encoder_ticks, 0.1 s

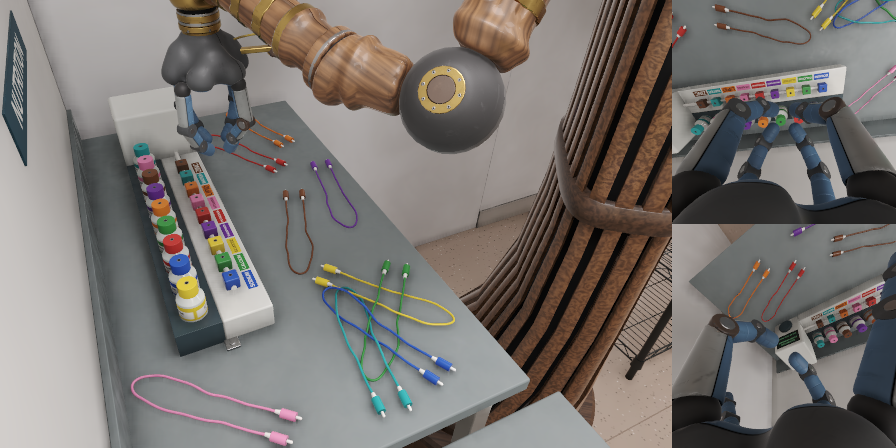R joints 38 31 -66 108 28 -105 -14, 661 -93 1192, 20 10 -97, 56 81 20, 28, tips 0 -24 163, 146 0 157, 0 23 163, -146 0 157. L joints 68 36 -84 108 37 -107 14, 593 304 1132, 1 0 -100, -97 24 -1, 28, tips 0 24 179, 23 0 179, 0 -24 179, -24 0 179. Torso joints 707. Base. Camera 219 988 1562, 19 -75 -63, -97 -24 1
2475,2402,1292,3276,2372,858,1886,28,0,-24,163,146,0,157,0,23,163,-146,0,157,2821,2455,1089,3273,2471,830,2207,28,0,24,179,23,0,179,0,-24,179,-24,0,179,707,0,0,2048

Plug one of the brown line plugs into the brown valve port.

2526,2429,1229,3272,2418,853,1923,27,0,-24,162,146,0,158,0,23,163,-146,0,158,2821,2455,1088,3272,2471,830,2207,28,0,24,179,24,0,179,0,-23,179,-23,0,179,708,0,0,2048
